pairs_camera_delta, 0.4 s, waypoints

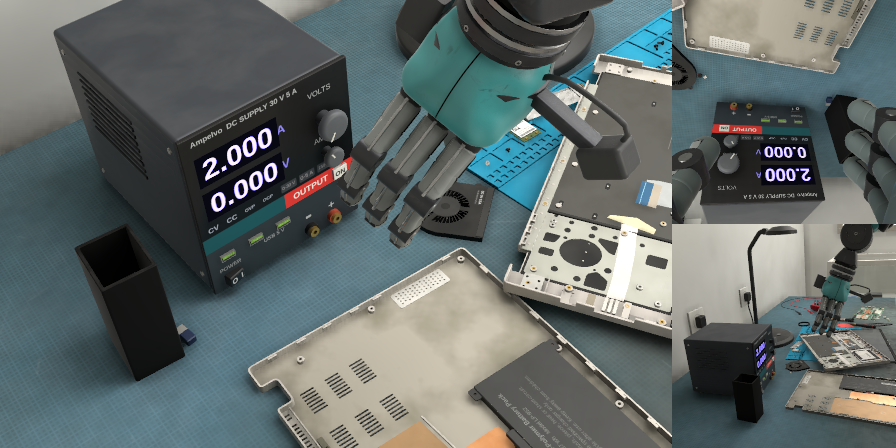R 52 -32 560, -28 53 80, -61 54 -58, 73, tips 0 -46 123, 19 42 123, 0 42 123, -19 42 123. Camera 1325, -8 -70 -71

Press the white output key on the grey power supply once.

position x=-6 y=+4 z=+61 rotation rx=+7.2 ry=-14.7 rz=+1.2 grip=-5 thumb thumb_x=+0 thumb_y=+0 thumb_z=-1 index index_x=+0 index_y=+1 index_z=+0 middle middle_x=+0 middle_y=+1 middle_z=+0 ring ring_x=+0 ring_y=+1 ring_z=+0
